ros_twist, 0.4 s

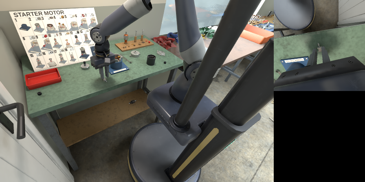R 350 325 888, -1 -1 -100, -18 98 -1, 18. Base. Camera -227 519 1353, 59 -43 -69, -51 -85 9

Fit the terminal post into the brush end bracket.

twist: {linear: {x: -0.006, y: -0.003, z: -0.005}, angular: {x: 0.00, y: 0.00, z: 0.01}}
gripper: {position: 0.018}
cmd_vel: {linear: {x: 0.000, y: 0.000}, angular: {z: 0.000}}
